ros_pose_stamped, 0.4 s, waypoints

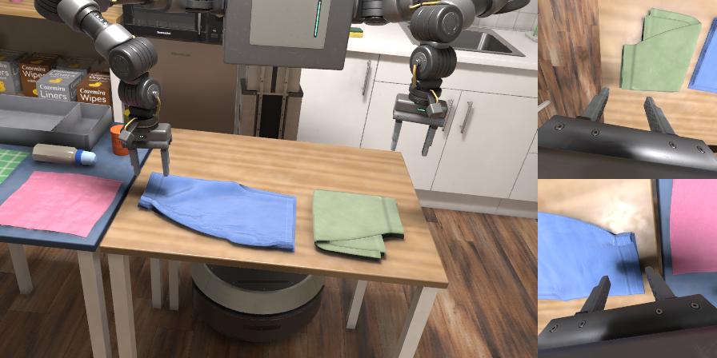R 433 -353 78, 1 9 -100, -14 -99 -9, 62. L 515 258 211, 0 0 -100, -31 -95 0, 62. Base. Camera 1491 -213 723, -84 12 -53, 9 99 9
right_pose: {position: {x: 0.4329, y: -0.3526, z: 0.0780}, orientation: {x: -0.996, y: 0.072, z: -0.002, w: 0.044}}
right_gripper: {position: 0.0619}
left_pose: {position: {x: 0.5152, y: 0.2583, z: 0.2112}, orientation: {x: -0.988, y: 0.156, z: 0.001, w: 0.001}}
left_gripper: {position: 0.0615}
base: {forward: 0.0000, left: 0.0000, turn_left: 0.000}

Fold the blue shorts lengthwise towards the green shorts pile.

right_pose: {position: {x: 0.4321, y: -0.3541, z: 0.0617}, orientation: {x: -0.996, y: 0.072, z: -0.002, w: 0.050}}
right_gripper: {position: 0.0589}
left_pose: {position: {x: 0.5153, y: 0.2582, z: 0.2112}, orientation: {x: -0.988, y: 0.156, z: 0.001, w: 0.001}}
